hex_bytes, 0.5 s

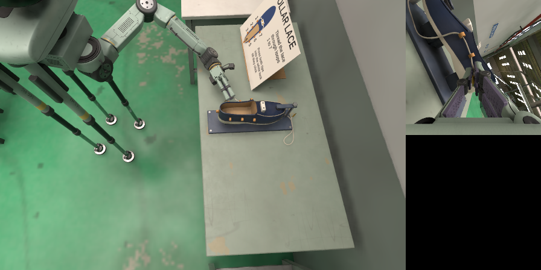R 125 918 545, 38 -4 -93, -42 -90 -13, 4. Base. Camera 1024, 0 93 36, 100 0 0

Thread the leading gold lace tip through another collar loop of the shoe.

94B89B8648F28EB59DFFF800800800
